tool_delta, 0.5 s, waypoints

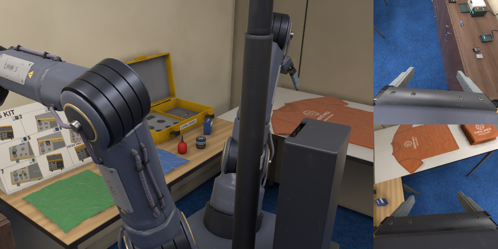R 361 403 1396, 45 82 36, 63 0 -78, 110. L -440 353 607, -45 82 -36, -63 0 78, 110. Base. Camera 778, 0 38 92, 100 0 0

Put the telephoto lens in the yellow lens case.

R500500499 L500500501 B513464495
